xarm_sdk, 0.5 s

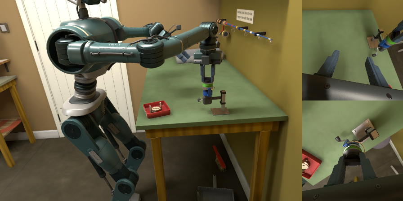R 559 -44 169, 0 1 -100, 95 -30 -1, 30. L 464 137 222, 68 -19 -71, -26 -96 0, 57. Base. Camera 483 -991 503, -18 90 -41, 98 15 -10
right.set_servo_cartesian([558.5, -44.2, 168.7, -179.6, -0.3, 72.4])
right.set_gripper_position(230)
left.set_servo_cartesian([464.3, 136.9, 222.5, 179.9, -45.1, -15.2])
left.set_gripper_position(441)
base.move(0.0, 0.0, 0.0)

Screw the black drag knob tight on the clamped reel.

right.set_servo_cartesian([558.6, -44.2, 168.7, -179.6, -0.3, 91.2])
right.set_gripper_position(346)
left.set_servo_cartesian([464.2, 136.8, 222.5, 179.9, -45.1, -15.2])
base.move(0.1, 0.0, 0.0)
